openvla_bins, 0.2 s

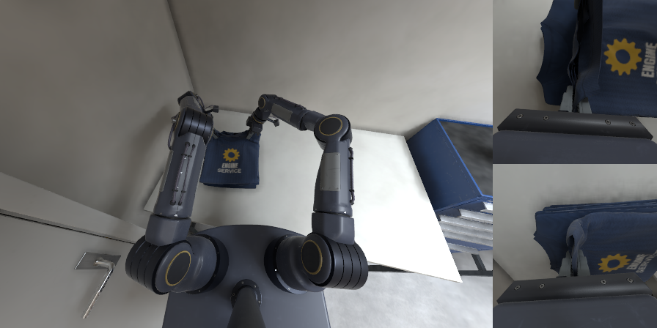R 11 -150 872, -37 49 79, -2 84 -54, 8. L -163 -153 874, 37 51 78, -2 84 -54, 8. Base. Head 0 57. Camera 1588, 0 -54 -84

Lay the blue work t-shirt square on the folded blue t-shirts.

128 128 128 128 128 128 16 128 128 128 128 128 128 15 128 128 128 128 128
